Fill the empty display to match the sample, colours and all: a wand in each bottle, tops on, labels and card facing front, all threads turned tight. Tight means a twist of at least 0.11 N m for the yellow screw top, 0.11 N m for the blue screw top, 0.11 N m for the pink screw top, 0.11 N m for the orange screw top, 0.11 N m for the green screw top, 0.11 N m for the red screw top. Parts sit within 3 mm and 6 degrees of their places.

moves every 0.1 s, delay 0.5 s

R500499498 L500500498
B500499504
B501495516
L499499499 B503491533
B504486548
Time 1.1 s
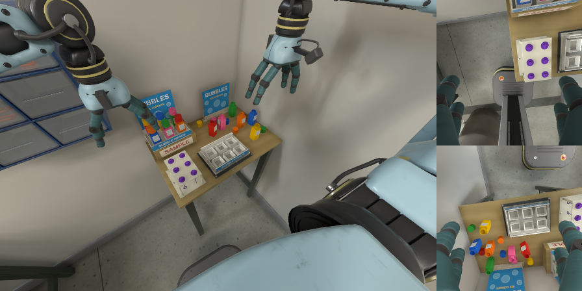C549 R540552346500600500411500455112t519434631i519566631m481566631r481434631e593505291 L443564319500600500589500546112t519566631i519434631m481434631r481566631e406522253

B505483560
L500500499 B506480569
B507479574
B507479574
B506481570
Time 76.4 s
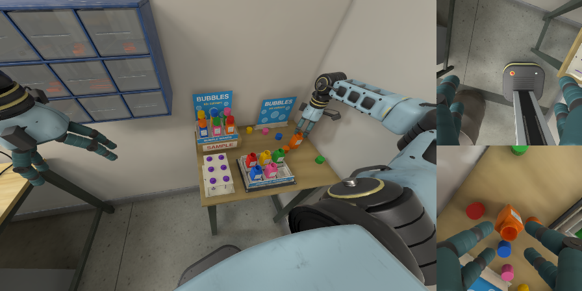C550 R597618367500600499440500420033t519476631i519525631m481525631r481475631e609552292 L424566290500600500589500546112t519566631i519434631m481434631r481566631e387527225

Rm500502501
R499499498t500505500i500495500m500497501r500505500
Rt500506500i500495500r500505500
Rt500506500i500495500m500495500r500505500
Rt500506500i500495500m500495500r500505500
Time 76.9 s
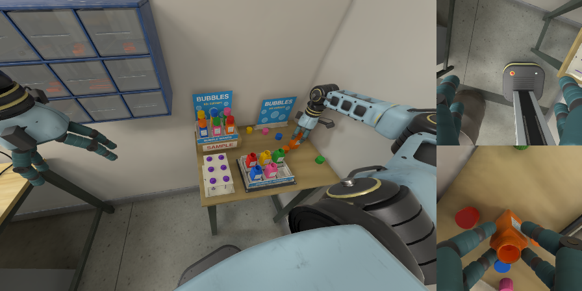C550 R597627367500600499441499419029t519477631i519522631m481522630r481478631e609555293 L424566290500600500589500546112t519566631i519434631m481434631r481566631e387527225

Rt500506500i500495500m500495500r500505500
Rt500504500i500498500m500495500r500505500
Rt500503498i500494498m500494498r500505498
Rt500508496i500487495m500487495r500512495
Rt500512494i500480491m500480491r500518491
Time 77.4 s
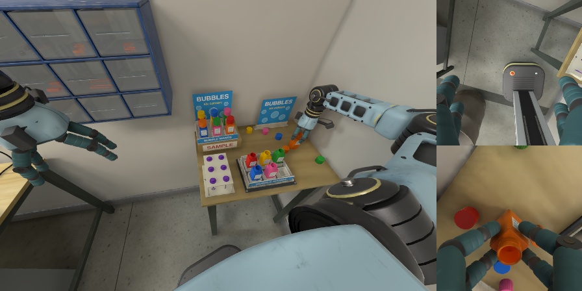C550 R597627367500600499441500419018t519484631i519518631m481518631r481483631e609554293 L424566290500600500589500546112t519566631i519434631m481434631r481566631e387527225

Rt500508496i500486494m500486494r500513494
R500498499t499507497m500487495r500512495
R500491499
R499481498
R496466493
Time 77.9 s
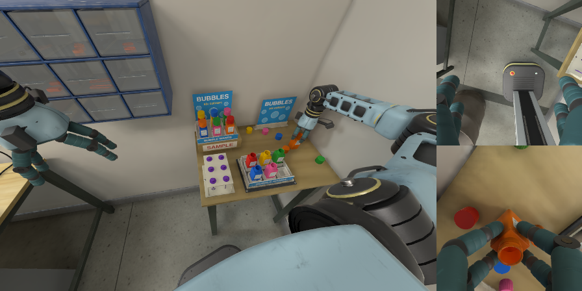C550 R597627367500600499441500419012t519487630i519515631m481516631r481486631e609554293 L424566290500600500589500546112t519566631i519434631m481434631r481566631e387527225

R492455487
R484450475t500508498r500513495e509468479
R476452463500499500500t500510497i500485494m500485494r500515494e509461473
R469460451t500511496i500483493m500483493r500517493
R465469443i500482492m500482492r500518492
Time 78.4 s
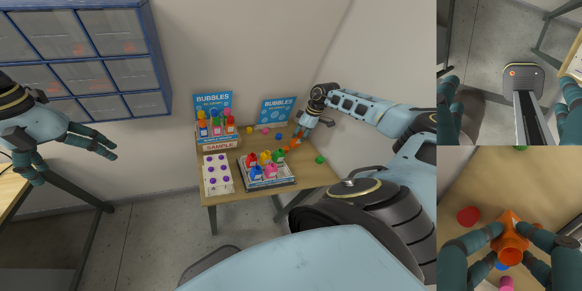C550 R597622367500600500441500419012t519486630i519515631m481516631r481485630e609552292 L424566290500600500589500546112t519566631i519434631m481434631r481566631e387527225

R462476439t499511495
R461482438
R461493439
R463507442498499501500
R470526453
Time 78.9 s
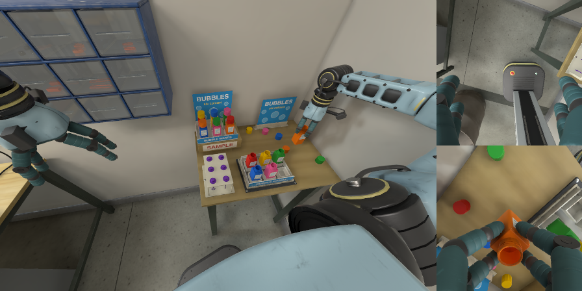C550 R588604353501600501442502419012t519487630i519515631m481515631r481486630e613536281 L424566290500600500589500546112t519566631i519434631m481434631r481566631e387527225

R478539467
R487540481
R494533490
R498519495
R500509497500500501500
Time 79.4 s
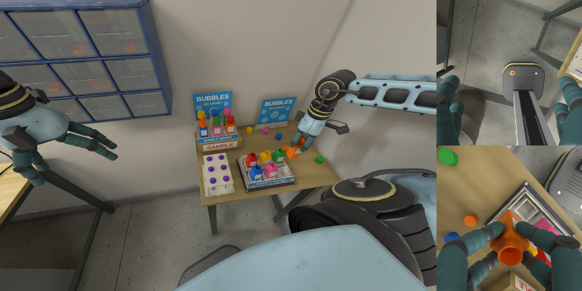C550 R573603330501600501442501418012t519487630i519515631m481515631r481486630e613525269 L424566290500600500589500546112t519566631i519434631m481434631r481566631e387527225

hold
hold
hold
hold
hold
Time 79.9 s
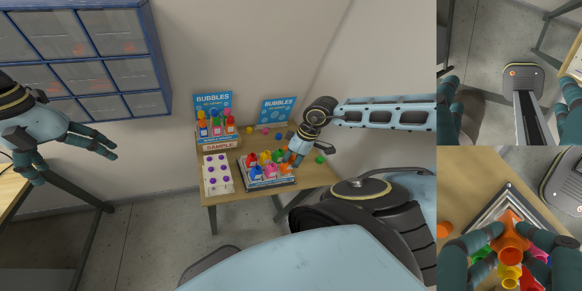C550 R570616325500600499443499418012t519487630i519515631m481515631r481486630e612526272 L424566290500600500589500546112t519566631i519434631m481434631r481566631e387527225

hold
R499501499
R499504500499499500500
R499506500
R499507500499499500500
R500506500
R500506499
R500506499
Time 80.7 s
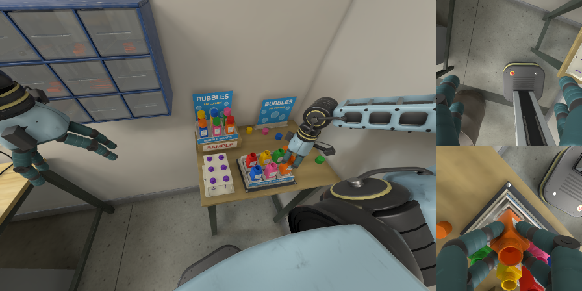C550 R570616325500600499443499418012t519487630i519515631m481515631r481486630e613526272 L424566290500600500589500546112t519566631i519434631m481434631r481566631e387527225

R500507499
R500507499e501507504
R500507499
R500506499t499510496m500482491
R500506499
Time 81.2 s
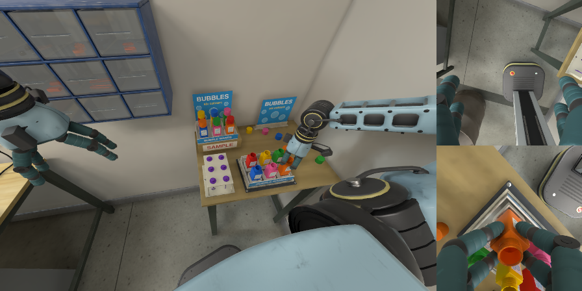C550 R569619325500600498443498418012t519487630i519515631m481515631r481486630e613528274 L424566290500600500589500546112t519566631i519434631m481434631r481566631e387527225

R499507498
R499507498
R499507499
R500506499
hold
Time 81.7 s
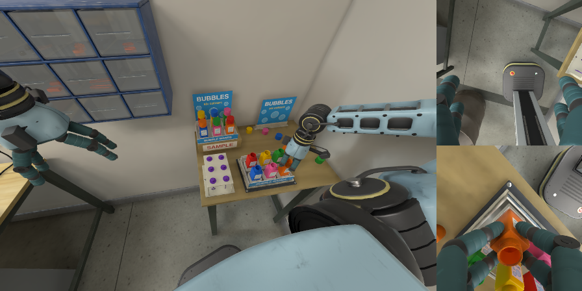C550 R570623325500600498443498418012t519487630i519515630m481515630r481486630e613530275 L424566290500600500589500546112t519566631i519434631m481434631r481566631e387527225

hold
hold
hold
R500500499
hold
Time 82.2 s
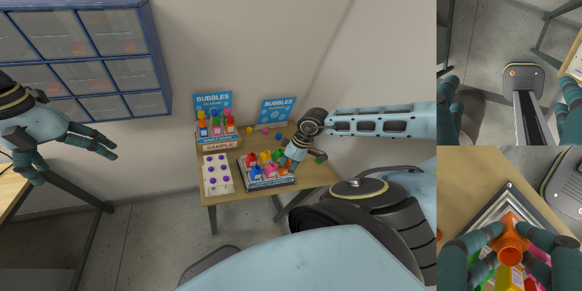C550 R569625325500600498443498418012t519487630i519515630m481515630r481486630e613531276 L424566290500600500589500546112t519566631i519434631m481434631r481566631e387527225

hold
hold
R500499499
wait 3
Rt500507498i500487495m500487495r500512495
Rt500502500i500496499m500496499r500504499
Rt500499500i500501500m500501500r500499500
R500500499t500497500i500503500m500503500r500497500
Rt500496500i500504500m500504500r500496500
Rt500496500
Ri500503500m500503500
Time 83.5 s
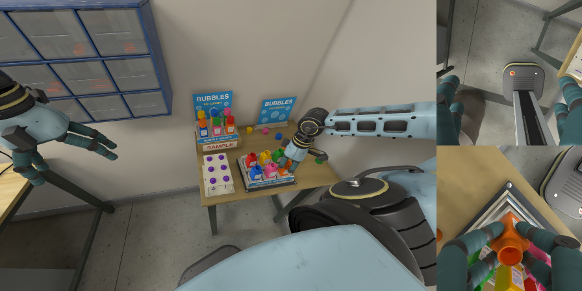C550 R570625325500600498443498418012t519486631i519515630m481515630r481486630e613530276 L424566290500600500589500546112t519566631i519434631m481434631r481566631e387527225

Rt500498500i500501500m500501500
R499498499t500498500i500501500r500498500
R499491499i500501500
R499483499t499498500m500501500
R498471499r500499500
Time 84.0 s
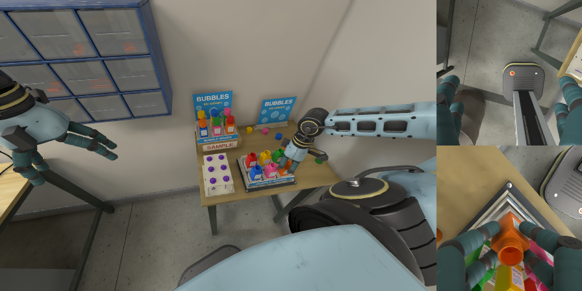C550 R570625325500600498443498418023t519481631i519520631m481521631r481481631e613531276 L424566290500600500589500546112t519566631i519434631m481434631r481566631e387527225

R494462500
R479460503500502500500
R462466506500504500500
R446481509500507500500t500501500
R436494511500508500500
R431503513500509500500
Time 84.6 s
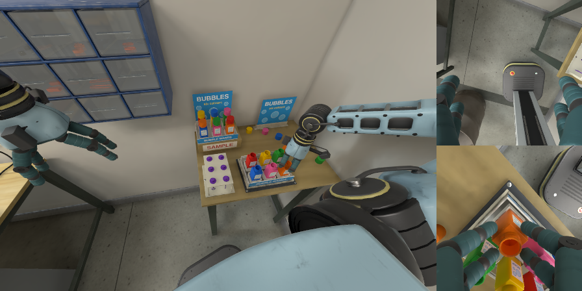C550 R569619325500600498443499418026t518479631i519521631m481521631r481479631e613528273 L424566290500600500589500546112t519566631i519434631m481434631r481566631e387527225

R429507513500509501500e470603563
R430508513501510501500e453604557
R428507512501510501500e440587550
R427507511501509500500e433559546
R427506511501509500500e435532541
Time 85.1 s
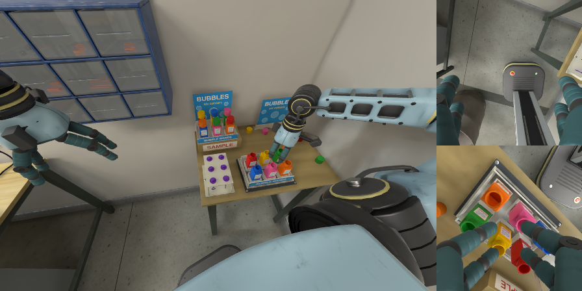C550 R552609329501600498438499422026t518479631i519521631m481522631r481479631e611543288 L424566290500600500589500546112t519566631i519434631m481434631r481566631e387527226

R432506511502508499500e440511536
R440505510502507500500e448500529
R453504507502505500500e460495521
R467503505502504501500e471496514
R481502502
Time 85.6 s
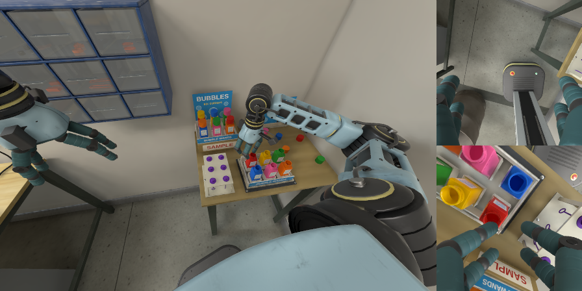C550 R523612334500600498428498431026t518479631i519521631m481522631r481479631e589575309 L424566290500600500589500546112t519566631i519434631m481434631r481566631e387527225

hold
hold
hold
R500500499500500500500
hold
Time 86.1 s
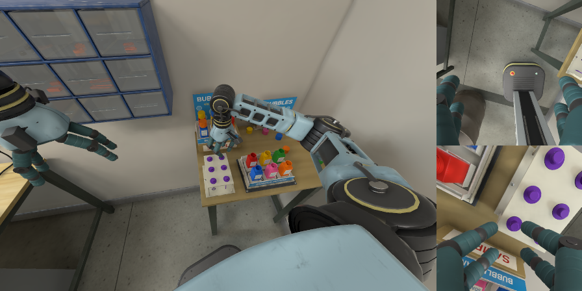C549 R502614344501600499422500438026t518479631i519521631m481522631r481479631e573574323 L423566296500600500589500545112t519566631i519434631m481434631r481566631e386527232

Rt500501500i500499500
R500503499t500502499i500497499m500497499r500503499
R501509499t500505499i500492498m500492498r500508498
R501514499t500501500i500498500m500498500r500502500
R501516500t500503500i500494499m500495499r500505499
R501513500t500503501i500498501m500498501r500502501
Ri500497501m500498501r500502501
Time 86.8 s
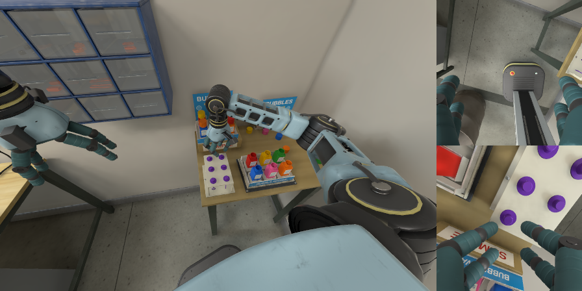C549 R500614345500600500421500438024t518480631i519520631m481521630r481479631e572574323 L423565297500600500589500545112t519566631i519434631m481434631r481566631e386526232

Rt500504500i500498501m500498501r500502501
Rt500505500i500496501m500497501r500503501
Ri500495500m500496500r500504500
Rt500499500i500500499m500496500r500504500
Ri500500499m500495500r500505500
